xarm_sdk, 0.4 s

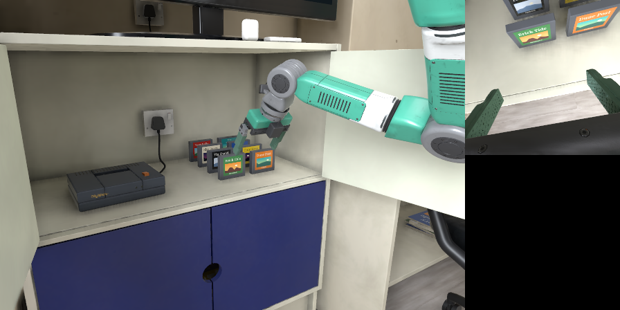R 494 -97 717, 55 0 -84, 0 -100 0, 110. Base. Camera -238 405 941, 83 -49 -27, -50 -86 0
arm.set_servo_cartesian([494.3, -97.5, 717.4, 179.9, -33.3, -0.2])
arm.set_gripper_position(850)
base.move(0.0, 0.0, 0.0)

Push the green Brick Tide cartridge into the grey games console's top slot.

arm.set_servo_cartesian([491.7, -96.5, 716.4, 180.0, -33.2, -0.2])
base.move(46.1, -0.2, 0.0)
